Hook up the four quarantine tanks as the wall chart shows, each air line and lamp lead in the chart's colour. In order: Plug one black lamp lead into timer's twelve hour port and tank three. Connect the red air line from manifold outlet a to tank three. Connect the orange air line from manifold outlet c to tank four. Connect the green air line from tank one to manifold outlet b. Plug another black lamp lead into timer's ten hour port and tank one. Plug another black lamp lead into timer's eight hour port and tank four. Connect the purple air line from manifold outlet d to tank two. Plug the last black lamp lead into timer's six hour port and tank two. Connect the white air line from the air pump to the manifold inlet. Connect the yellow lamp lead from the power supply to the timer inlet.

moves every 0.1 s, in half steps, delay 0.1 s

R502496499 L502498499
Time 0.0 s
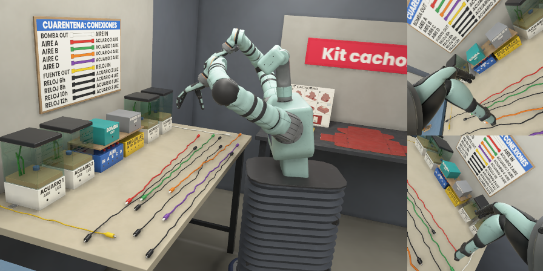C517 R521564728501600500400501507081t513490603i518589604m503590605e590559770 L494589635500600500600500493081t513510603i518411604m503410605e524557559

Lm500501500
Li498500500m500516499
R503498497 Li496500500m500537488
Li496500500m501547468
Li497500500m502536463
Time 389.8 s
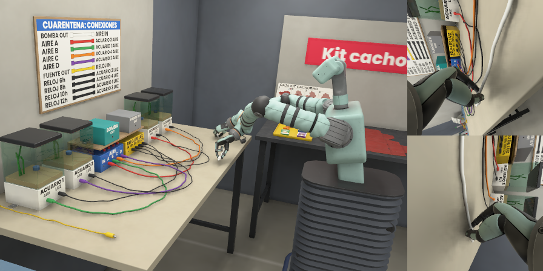C517 R535665781485575565402500478000t513531605i513549606m505537563e630606779 L532659677487574435598500480000t513469604i513452605m506463554e571585638

Rt500505498i501492497m500500499
Rt501512496i502486495m500500497
Rt501517494i503481493
Rm500500497
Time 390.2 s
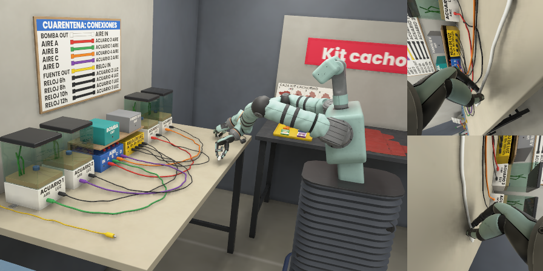C517 R535665781485575565402500478000t513532605i513548606m505537561e630606779 L532659677487574434598500480000t513469604i513452605m506463554e571585638

R502498499m500500497
hold
R502504499501500498500m500500497 L501498498
hold
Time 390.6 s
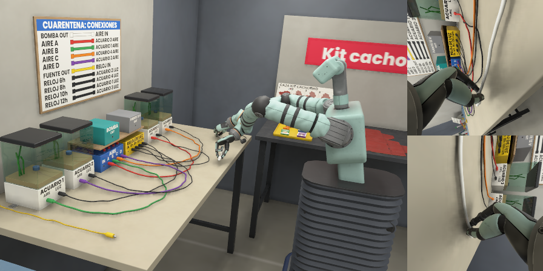C517 R534664781485574565402499478000t512532605i518546607m505537558e630606779 L532659677486574435598500480000t513469604i513452605m506463554e571585638

hold
R503498497t502516494m500500498 L502492499
R505486495 L502488501
R508464492500502500500 L502480501
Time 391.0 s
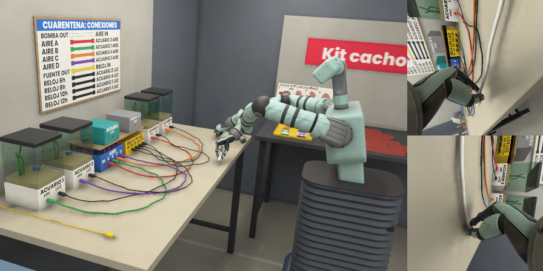C517 R535664781486574565402500478000t512533605i519546607m505537555e630605779 L532659677486574435598500480000t513469604i513452605m506463554e571584638

R511444490500506500500t502511496i497487495m500501498e500468500 L502470501
R519428484502516501500t502508498i496491497 L504460499498502499500
R530422481504526501500i497490496m500501499 L504454501498506499500
R541426480502530499500t504510497i499487495 L504448501498508501500
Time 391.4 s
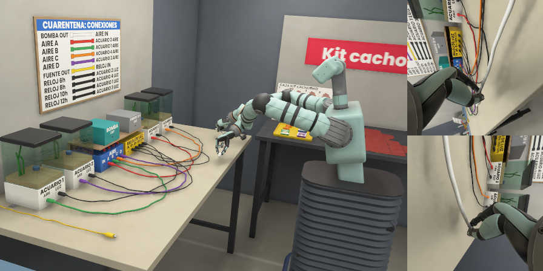C517 R538652779491574567401499487000t509532605i516547607m505538553e631597780 L532652678486574434598500479000t513469604i513452605m506463554e572579637

R550432476502532499500t504513496i501486495 L502444501496510501500
R561440475504534499500t504514495i502484494 L502446501496510501500
R564450476504534499500t505516495i503483494e498462491 L502450499498508501500
R562460477503532497500t504517494i502482493 L503456495498506499500
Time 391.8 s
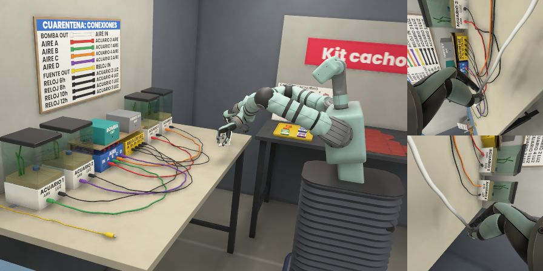C517 R550638774507572569401499511000t510532605i515546606m505538553e632589780 L532641678480572434596500472000t513469604i513452605m506463554e573573634

R560470479503528497500 L502464492498506499500
R550480482502522499500t505518494 L500472492498504501500
R539484488502518499500 L500476494498502501500
R527490491501512498500 L502484494500502500500
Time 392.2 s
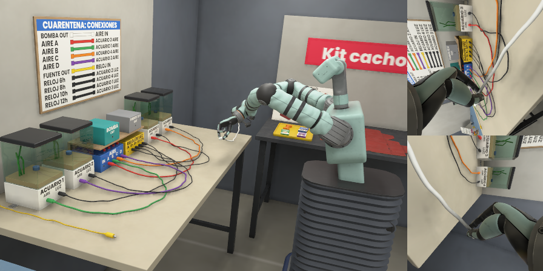C517 R562633770519571568404499528000t510531605i514545606m505538553e633584779 L532634677477571433595500468000t513469604i513452605m506463554e574569631

R517494492501508498500 L502490494500502500500
Rt504514496i502487495m500500499
R503496497t504510497i501490497
Rm500500501
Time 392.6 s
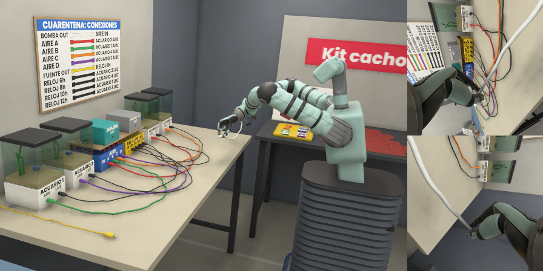C517 R565632769523571567406500533000t510532605i516546606m505538553e633583778 L532632676477571433594500467000t513469604i513452605m506463554e574568630

Rt503510497
L502496499
hold
R498500499500498500500 L502500499
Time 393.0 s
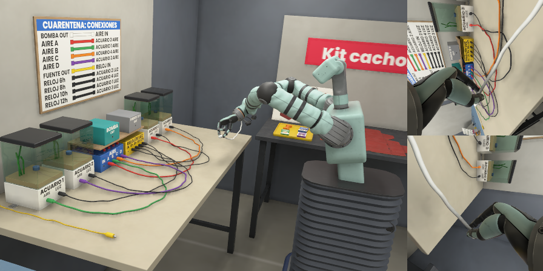C517 R565632769524571567406500533000t510531605i514546606m505538554e633582778 L532632676477571433594500467000t513469604i513452605m506463554e574568630

R491506502500494500500 L502506499
R478516506498488499500 L501518498502496501500
R461530512498482501500 L501530498502494499500
R447542519498474501500t504511497i501489496m500499501 L502540499502494499500
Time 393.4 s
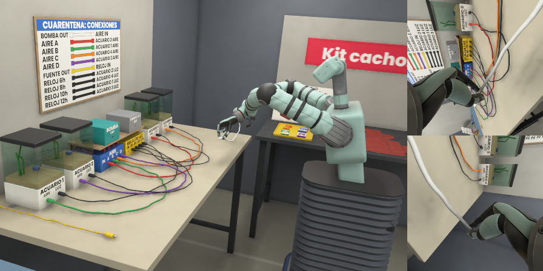C517 R559637771518571568403501525000t510531605i514546606m505538554e632587779 L532637676479571433595500469000t513469604i513452605m506463554e573571632

R439550521498468501500t504513496i502488495 L502548499504492499500
R439554521498466501500t504514496i502486495m500500499 L502550499504492499500
R443552520497468503500t504516495i502485494 L501546498502494501500
R452548518497472503500t504516494i502483493 L501542498502494501500
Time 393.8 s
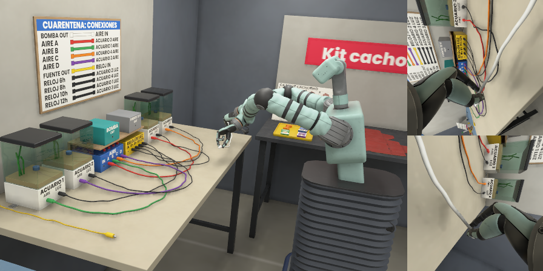C517 R545649776502573568400501502000t510531605i513546606m505538554e631596780 L532648677483573434597500475000t513469604i513452605m506463554e572577635

R459546514498474501500t504518494i503482493e489528493 L502536499504494499500
R468542510499478502500 L502530499
R476536506499480502500 L503526497502496501500
R484532504498484501500 L503520497502496501500
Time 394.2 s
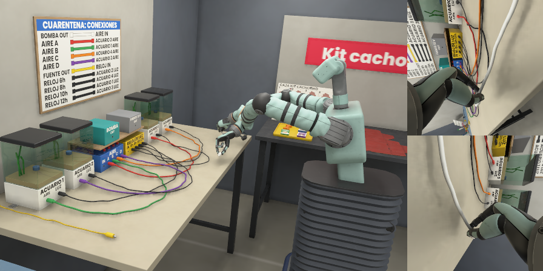C517 R537659779491574567401501486000t510532605i515546606m505538553e629602779 L532656677486574434598500478000t513469604i513452605m506463554e571582637

R491526504498488501500 L501514498
R496520501500490500500t503516495i501484494m500500499 L501510498500498500500
R500512500500494500500t503512497i500488496 L502506499
R502504499499496502500t503511497i500489496m500500501 L502502499
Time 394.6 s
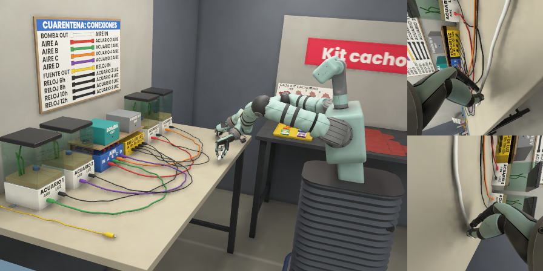C517 R535664780486574566402501479000t510531606i515546606m505538553e630605779 L532659677487574434598500480000t513469604i513452605m506463554e571585638

L501498496502500501500
hold
hold
hold
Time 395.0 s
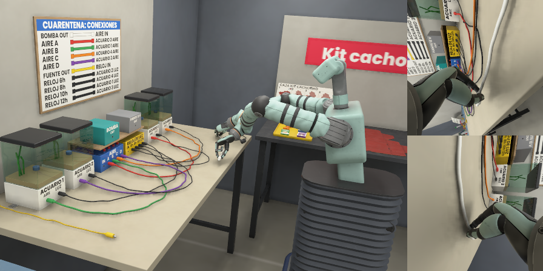C517 R535665780485574565402500478000t510530606i514545606m505538554e630605779 L532659677487574435598500480000t513469604i513452605m506463554e571585638

Rt503510497i501493498m500499501
Rt503499499i500504500m500499504
Rt503488499i499517501m500499506
Rt503484499i499521500m500499506
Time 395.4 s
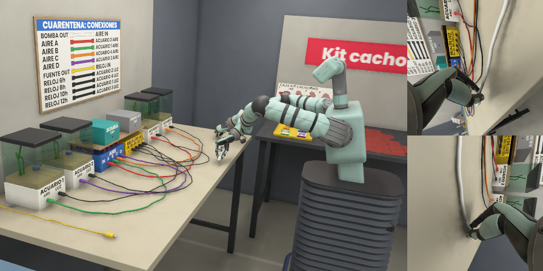C517 R535665780485574565402500478003t512527605i514548607m505536557e630605779 L532659677487574435598500480000t513469604i513452605m506463554e571585638

Rt501485499i499520498m500500505
Rt500492499i499510497
Ri500504498
hold
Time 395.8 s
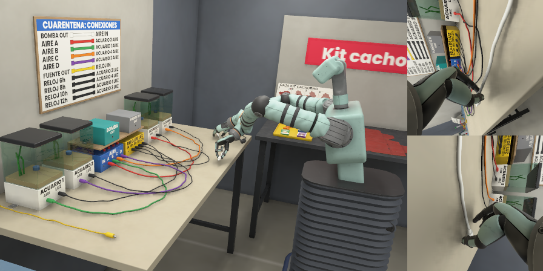C517 R535665780485574565402500478025t513514604i513566605m505536562e630605779 L532659677487574435598500480000t513469604i513452605m506463554e571585638

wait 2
R501494496
R501492496
R502484499
R502474499
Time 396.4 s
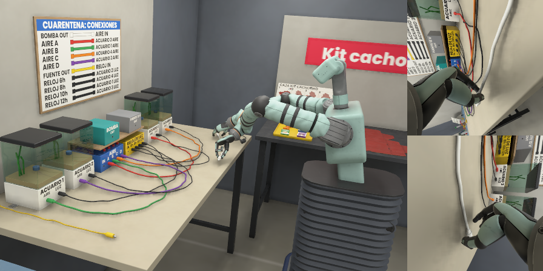C517 R535663780485574565402500478025t513513604i513566605m505536562e630604779 L532659677487574435598500480000t513469604i513452605m506463554e571585638

R502472499t500505500i500495500
R501478498496500499500t500511500i500489500
R501480498490500497500t500503500i500498500
R502478501485500496500t500507499i500494499m500500498
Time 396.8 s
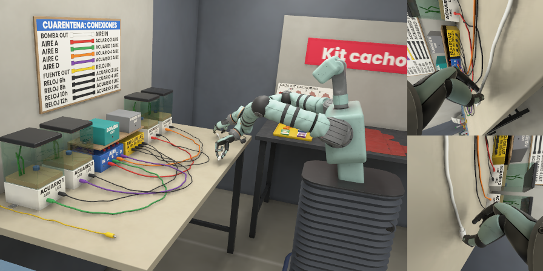C517 R535659780486577562402500478015t513520604i513559605m505536562e631602780 L532659677487574435598500480000t513469604i513452605m506463554e571585638

R502476501479500494500t500502500i500498500m499500500
R501474502474500495500
R501474502476500496500t500502501i500498501m500500501
R499478502479500494500t500499500i500501500
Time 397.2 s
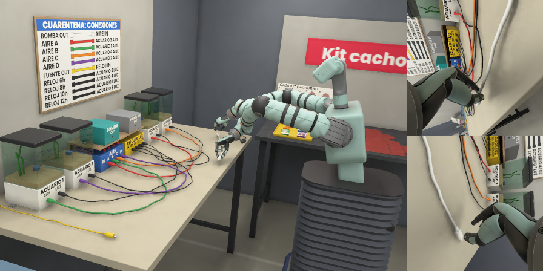C517 R535655780489587548402500478012t513522604i513557605m505536562e632598781 L532659677487574435598500480000t513469604i513452605m506463554e571585638

R499480502483500495500t500505499i500495499m500500499
R501484502486500496500t500502500i500498500m500500501
R501488502490500497500t500503500i500497500m500501500
R501492502494500500500t501507498i501493498m500500498
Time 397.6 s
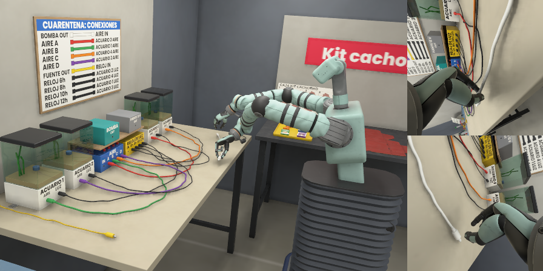C517 R534652781492592538402500478008t513525604i513555605m505536562e632598781 L532659677487574435598500480000t513469604i513452605m506463554e571585638

Rt500499500i499500500m500500501
R503496497498500499500m500500501
hold
hold
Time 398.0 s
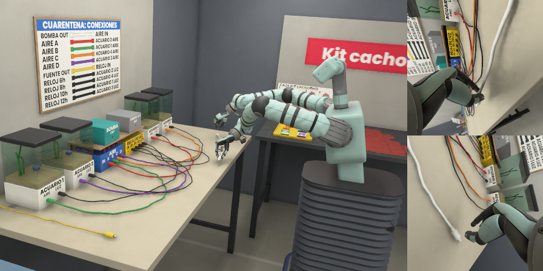C517 R535652781492593536402500478009t513524604i513554605m505537563e633598781 L532659677487574435598500480000t513469604i513452605m506463554e571585638

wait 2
R503500497504500501500
R503504497510500503500
R503510495515498504500e493498494
R504516493519498505500e491504494
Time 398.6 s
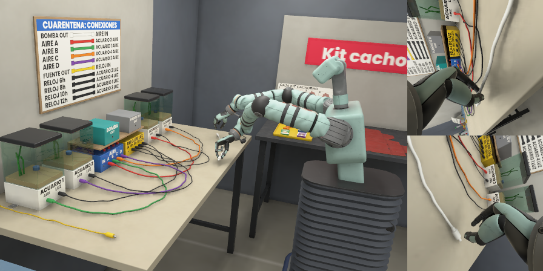C517 R535653781491591541402500478009t513524604i513555605m505537563e632597781 L532659677487574435598500480000t513469604i513452605m506463554e571585638

R506518493522498504500
R505518495522498504500
R503516495519498505500
R503516495517500505500
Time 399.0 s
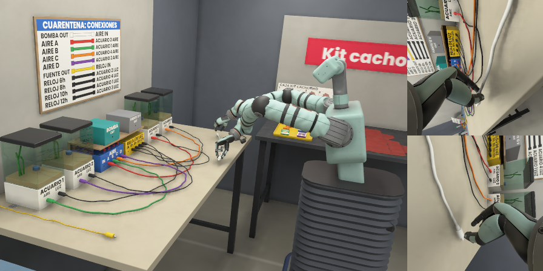C517 R535658781487583554403500476009t513524604i513555605m505537563e632600781 L532659677487574435598500480000t513469604i513452605m506463554e571585638

R503514495517500505500
R503510495515498504500
R503512497510498503500
R503516497506500502500
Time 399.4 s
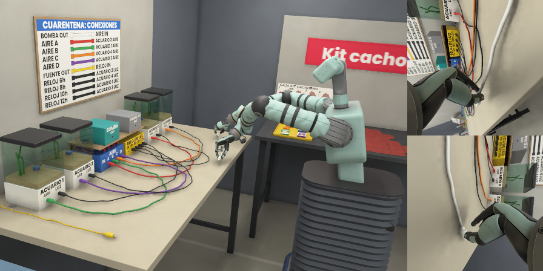C517 R535661781484576563403500475009t513524604i513555605m505537563e631603780 L532659677487574435598500480000t513469604i513452605m506463554e571585638

R503514497504500501500
R502512499t500502500i500498500
R502508499t500503500i501497500
R503504497t500507498i501493498m500500498
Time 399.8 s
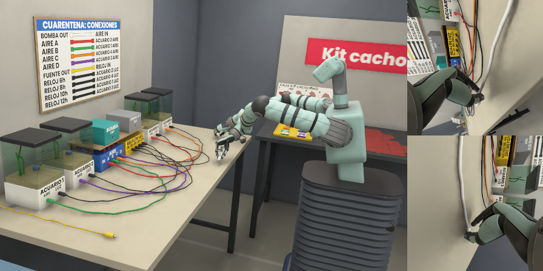C517 R535665781484574565403500475008t513525604i513554605m505537563e631605780 L532659677487574435598500480000t513469604i513452605m506463554e571585638

Rt500501500i500499500m500500499
Rt500504499i500496499
Rt501507498i501493498m500500497
Rt501510497i502490497
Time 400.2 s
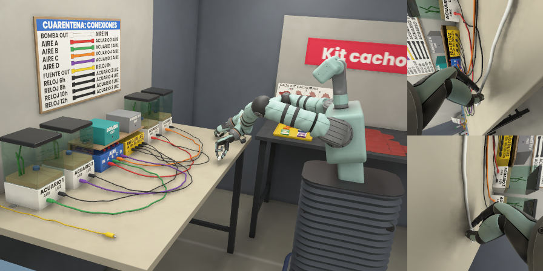C517 R535666780483574565403500475001t513529603i513549604m505537561e631605780 L532659677487574435598500480000t513469604i513452605m506463554e571585638

Rt501509497i502491497
Rt501509497m500500497
Ri501491497
Rm500500497
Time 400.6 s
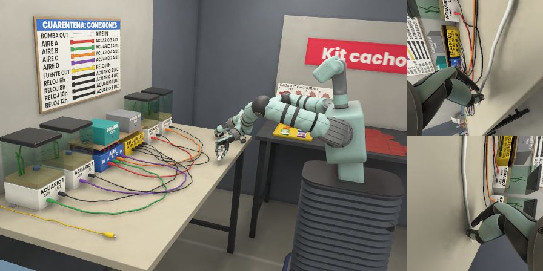C517 R535665781483574565403500475000t514531603i514547604m505537557e631605780 L532659677487574435598500480000t513469604i513452605m506463554e571585638

Rt500510497
Rm500500498
Ri502491497m500500498
Ri502490496 L502496499
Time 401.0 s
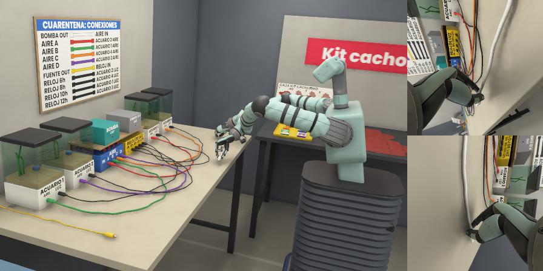C517 R535666780483574565403500475000t513531603i514547604m505537555e631605780 L532659677487574435598500480000t513469604i513452605m506463554e571585638

R502488499m500501498 L502494499
R503476497 L502488499
R506458491502502501500 L502480501
R511442489502508501500e498468499 L502472501
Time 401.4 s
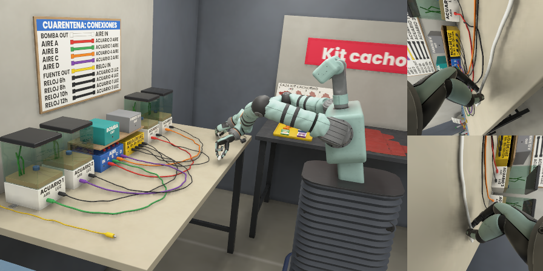C517 R536662780484574565403500475000t513531603i514547604m505538553e632603781 L532658677487574435598500480000t513469604i513452605m506463554e571583638

R518430486502518501500 L504462501498502499500
R527426483502528501500 L504454501498506499500
R539426479502534499500 L502446501498508501500
R547432477504534499500 L502442501496510501500
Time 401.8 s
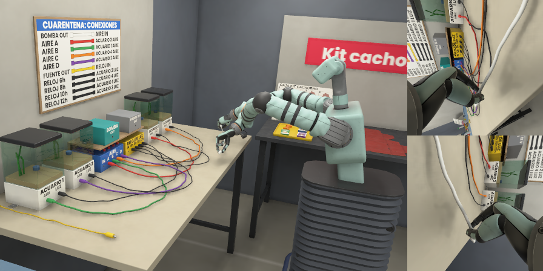C517 R541648777493573568400500491000t513531603i514547604m505538553e632594780 L532650678485574434597500477000t513469604i513452605m506463554e572577636

R556440476504534499500 L504446501496510501500
R563450475502534499500e495462488 L502450499498508501500
R562462477502532499500e495466488 L502456494498506501500
R557470480503530497500 L502464492498504499500
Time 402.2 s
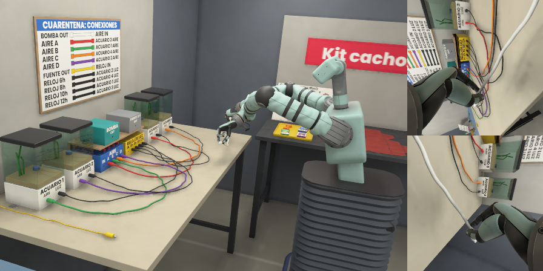C517 R554636773510572569401499515000t513531603i514547604m505538553e633586779 L532638678479572434595500470000t513469604i513452605m506463554e573571633

R548478484503524497500 L502472492498504499500
R537486487502518499500 L500476494498504501500
R525490490501514498500 L500482494
R519492493501508498500 L502490494
